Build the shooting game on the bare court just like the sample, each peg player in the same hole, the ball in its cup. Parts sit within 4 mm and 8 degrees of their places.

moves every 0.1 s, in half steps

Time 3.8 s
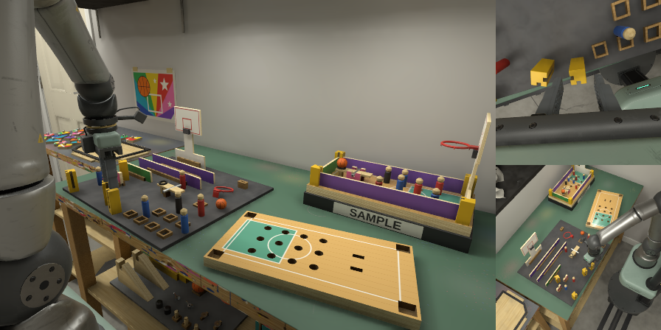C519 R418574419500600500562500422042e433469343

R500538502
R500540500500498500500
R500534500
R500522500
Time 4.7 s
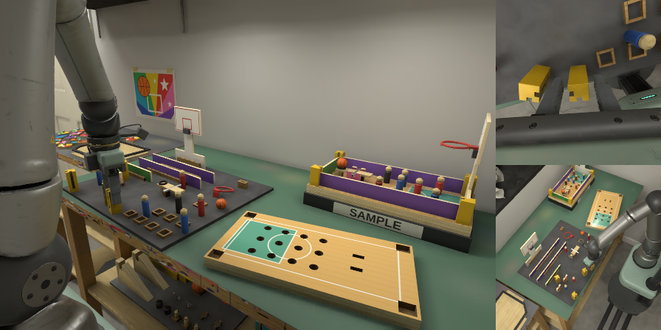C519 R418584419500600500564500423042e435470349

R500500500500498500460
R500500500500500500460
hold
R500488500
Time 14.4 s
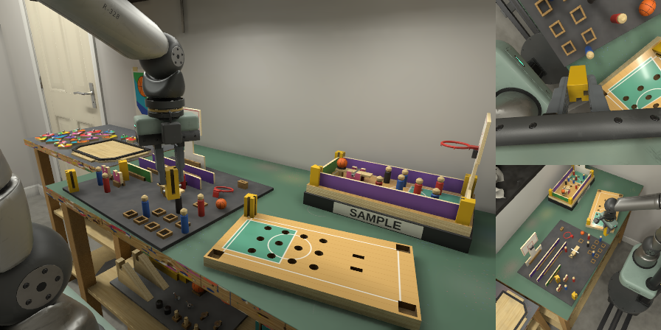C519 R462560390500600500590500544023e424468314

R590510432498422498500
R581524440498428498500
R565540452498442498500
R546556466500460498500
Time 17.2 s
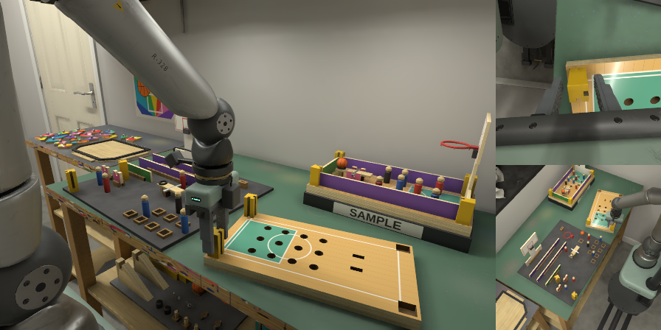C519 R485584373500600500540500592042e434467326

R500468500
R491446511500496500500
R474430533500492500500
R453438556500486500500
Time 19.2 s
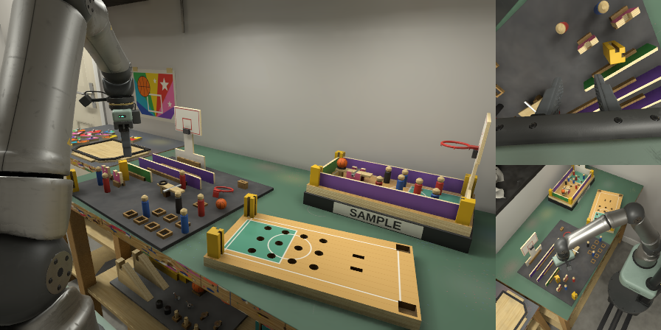C519 R414567459500600500464501593042e430481375

R435518577500480502500e471550572
R455524556500486502500e474540554
R475526529502492500500e488524530
R493520511
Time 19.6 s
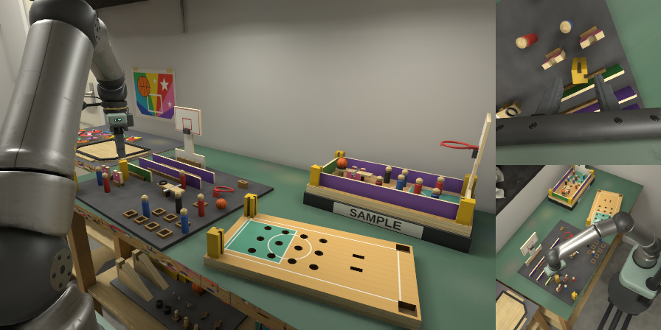C519 R404572472500600499454501589042e425489387

R498510502
hold
hold
hold
R502512500
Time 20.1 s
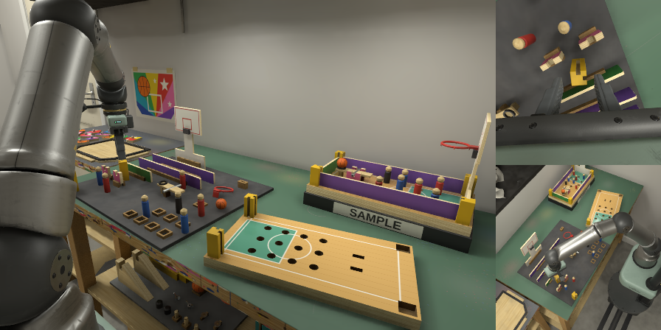C519 R403573472500600500454500589042e425490388

R502526502500502500500
R502538502
R500542502
R500534500
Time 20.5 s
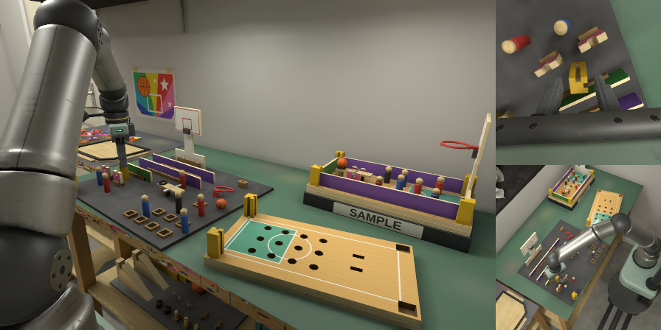C519 R404581472500600500455500589042e425492390

R500522500
R500510500
R500504500
hold
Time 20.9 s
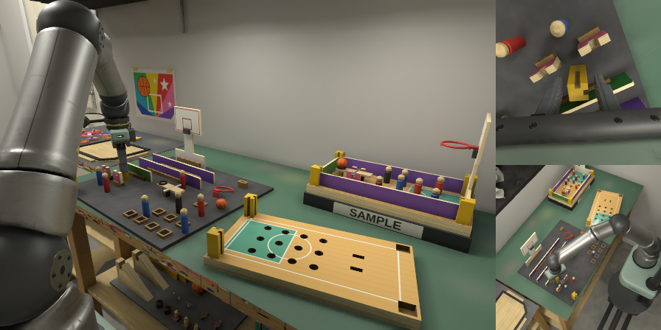C519 R404584472500600500455500589042e425492391

hold
R500500500500500500460
R500500500500500500460
R500500500500500500472
hold
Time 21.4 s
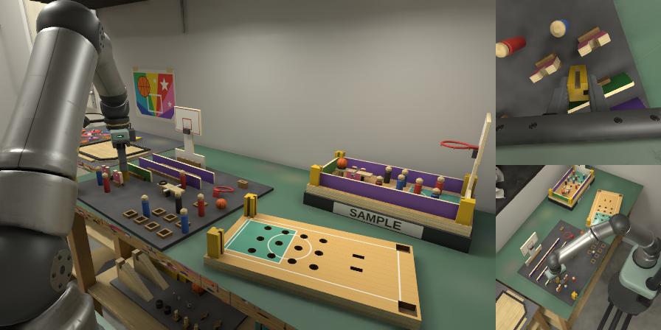C519 R404584472500600500455500589023e425492391

R500496500
R500480500
R502460498
R515434488500502500500
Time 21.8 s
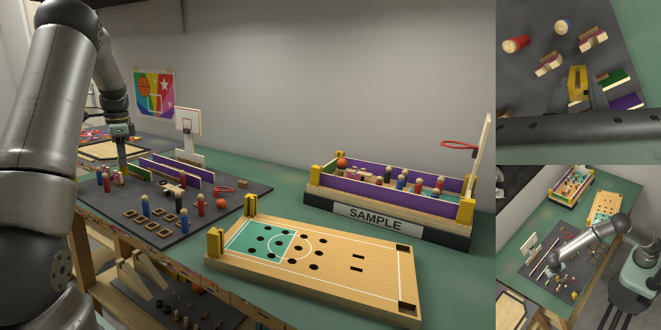C519 R404578472500600500455500589023e426491389

R531416476500506500500
R553426455500510500500
R573450439500512500500
R588474427498514500500
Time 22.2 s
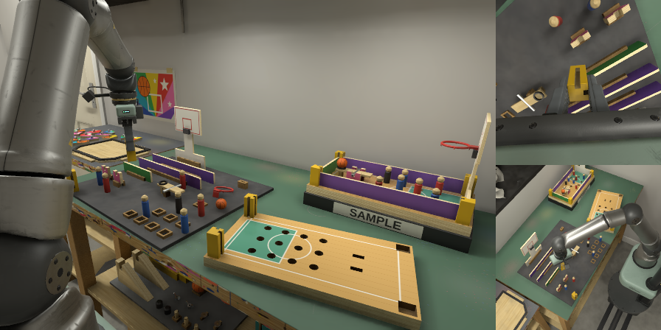C519 R417564461500600501462499592023e430482377

R591488422498514500500
R593494422500514500500
R593494422500514500500
R593496422498516500500
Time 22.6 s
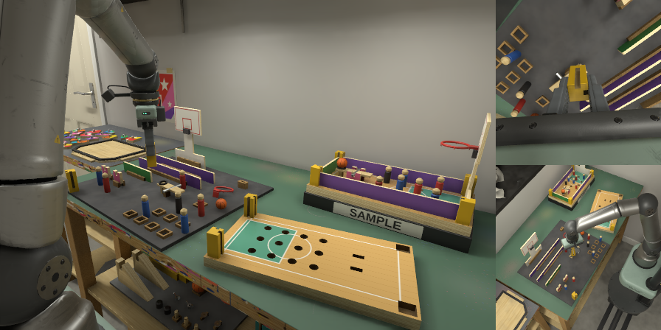C519 R435563446500600501471499596023e435474360

R593498422498516498500
R593496422500514498500
R593496422500514500500
R593496422498516500500
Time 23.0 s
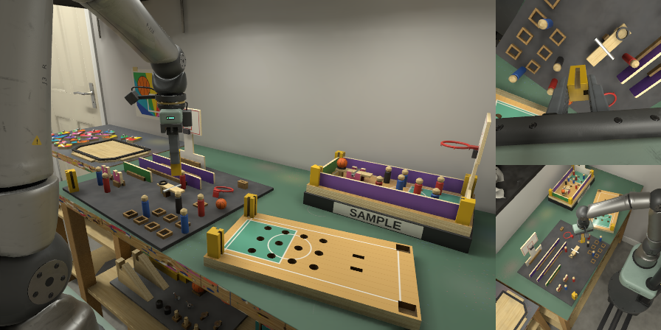C519 R458562426500600500484499599023e437470346

R593496422498516500500
R593496422500514500500
R593496422500514498500
R595496422500516498500
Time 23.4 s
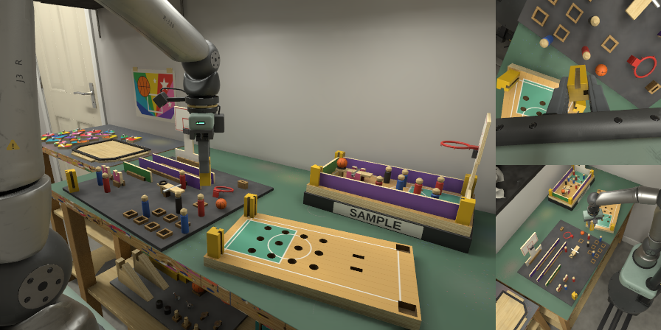C519 R476561411500600500494500600023e437468337

R593496422498516500500
R593498422498514500500
R593498422500514498500
R593496422500516498500
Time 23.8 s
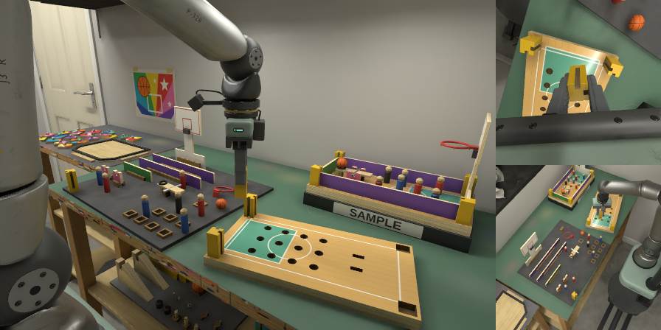C519 R499560392500600500507500600023e438468334

R593496422500516500500
R593496422498514500500
R593496422498514498500
R593496422500514498500
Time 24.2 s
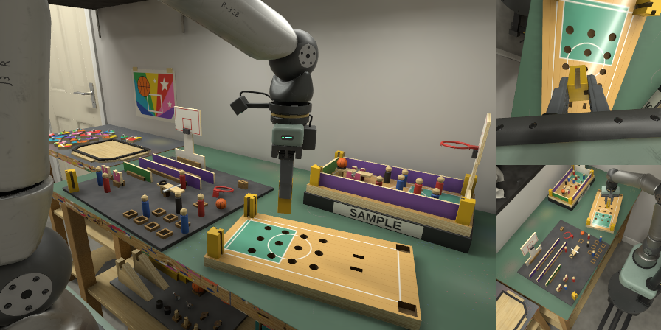C519 R520560374500600500518500598023e444469336

R595496422500516500500
R593498422500516500500
R593498422500514498500e554516526
R591500424500514498500
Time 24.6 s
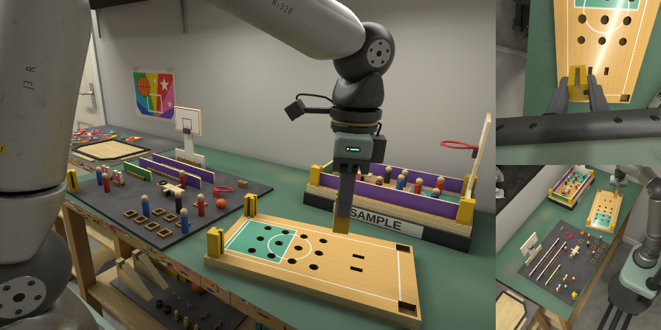C519 R541559357500600500529500596023e454471340

R588506427500514498500
R582520431500514500500
R571532441500512500500
R551550457498508498500
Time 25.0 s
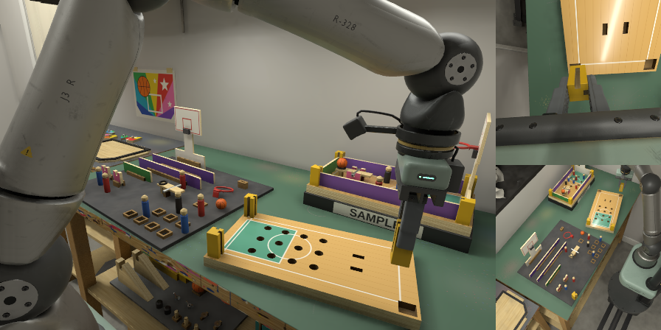C519 R557564343500600500538500592023e470477344

R533560472500506498500
R515552488
R504536498
R500516500
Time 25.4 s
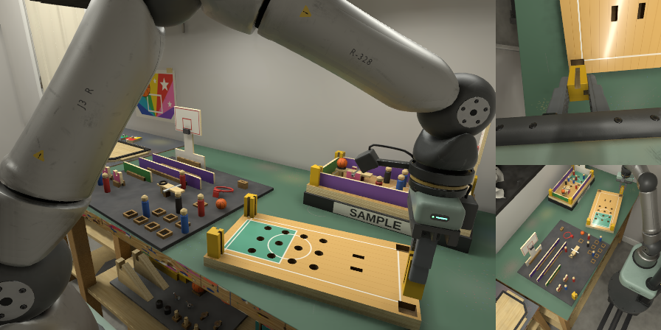C519 R560574340500600500540500592023e476481345

hold
hold
hold
R498516500
R498532500
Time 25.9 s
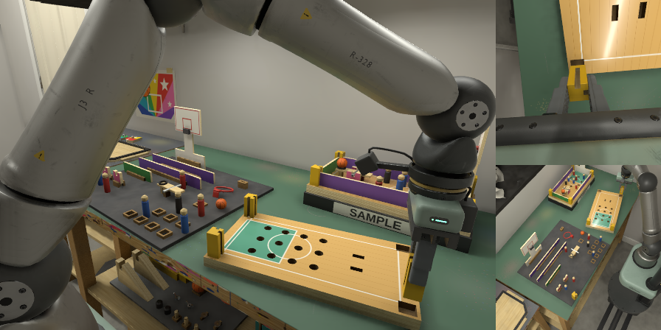C519 R560575340500600500540500592023e477481345

R498530500
R500518500
R500512500
R500512500
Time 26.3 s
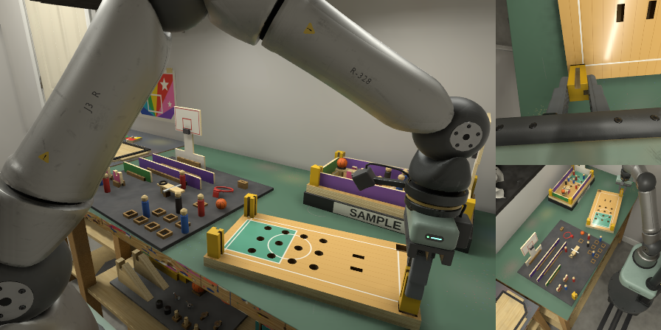C519 R560581340500600500540500592023e479482345

R500516500
R500520500
R500516500
hold
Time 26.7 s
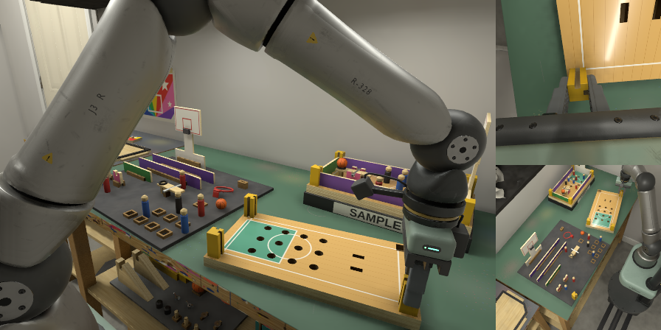C519 R560584340500600500540500592023e480483346

R500502500
hold
R500502500500500500519
hold
hold
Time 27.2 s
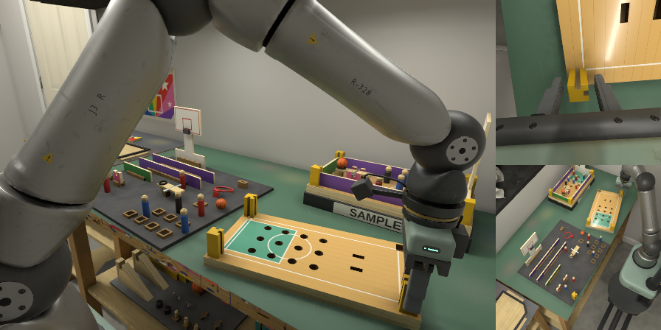C519 R560584340500600500540500592042e480483346

hold
R500496500
R500478500
R494458503
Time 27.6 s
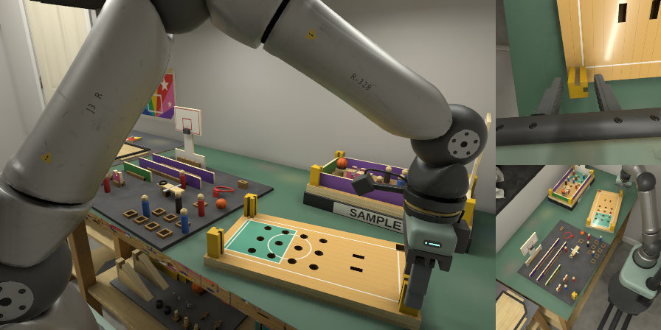C519 R560581340500600500540500592042e479483345

R468448518500502500500
R438450538500504500500e430464501
R412466553500506500500
R397488561500508500500
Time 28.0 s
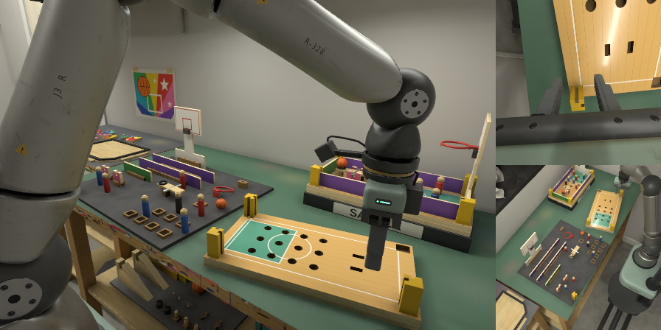C519 R548573348501600500542499591042e466476344

R391496564500508502500
R391496564500508502500
R391496564500508500500
R389496564500508500500
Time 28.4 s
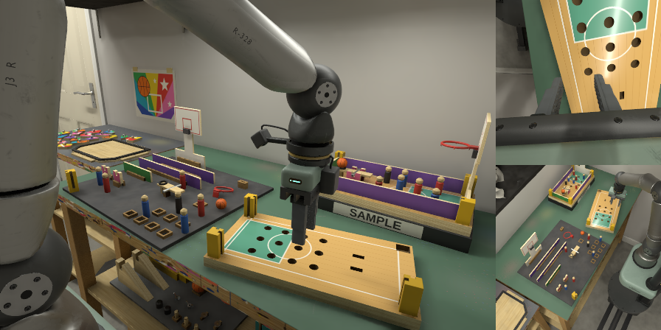C519 R524572362501600500548499588042e448470338

R391498566500508502500
R393498566500508502500
R391496564500508502500
R391496564500508502500
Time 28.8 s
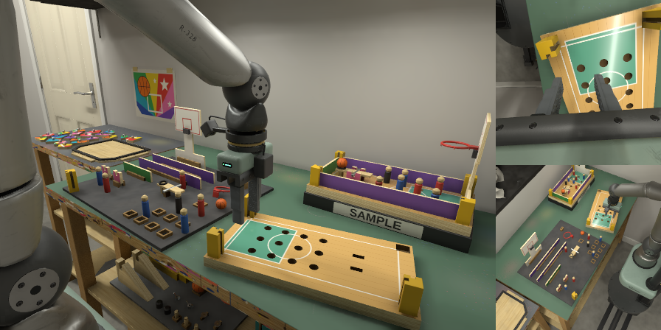C519 R497571378501600500554499584042e436468329

R393496564500508502500
R391496566500508502500
R391496566500508502500
R391496566500508502500
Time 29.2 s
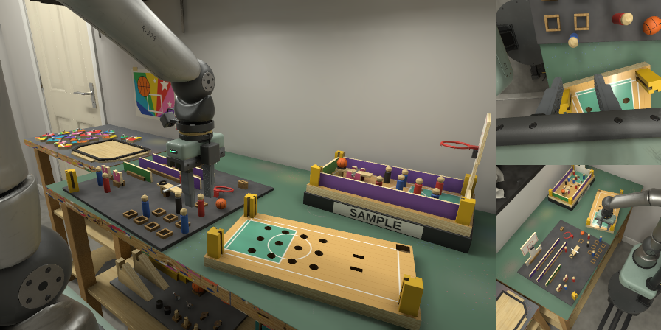C519 R473570392501600500559500581042e431467325

R391498566500508502500
R391498566500508500500
R391498566500508502500
R391496566500508502500
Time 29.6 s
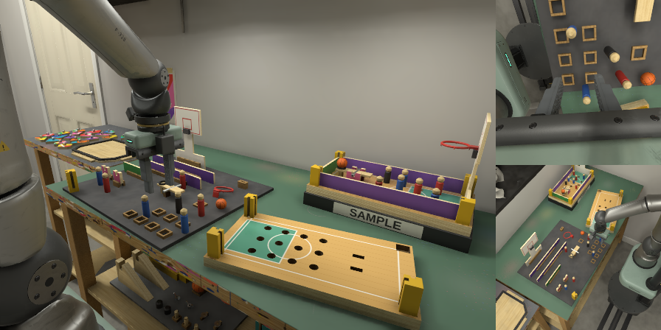C519 R449569406501600500564500577042e431467328

R391496566500508502500
R391496566502508502500
R391496566502510502500
R391498566500508502500
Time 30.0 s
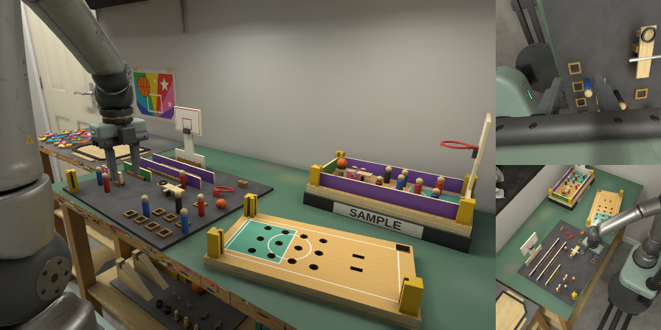C519 R425569420500600500569500573042e431468338

R392498568500508502500
R391496566500508500500
R391496564500508500500
R391498564500508502500
